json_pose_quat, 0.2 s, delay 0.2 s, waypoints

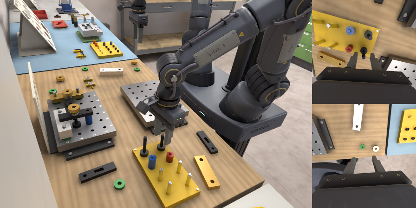R 285 -382 172, 0 0 -100, 0 -100 0, 50. L 450 187 74, 0 1 -100, 16 -99 -1, 38. Base. Camera 733 600 540, -42 -70 -57, -88 46 8
{"right": {"position": [0.285, -0.382, 0.172], "rotation": [0.001, -1.000, 0.000, 0.002], "gripper": 0.050}, "left": {"position": [0.450, 0.187, 0.074], "rotation": [0.003, -0.997, -0.080, 0.001], "gripper": 0.038}, "base": [0.000, 0.000, 0.000]}

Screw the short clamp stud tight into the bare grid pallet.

{"right": {"rotation": [0.000, -1.000, 0.000, 0.000]}, "left": {"position": [0.450, 0.187, 0.064]}, "base": [0.001, 0.000, 0.000]}
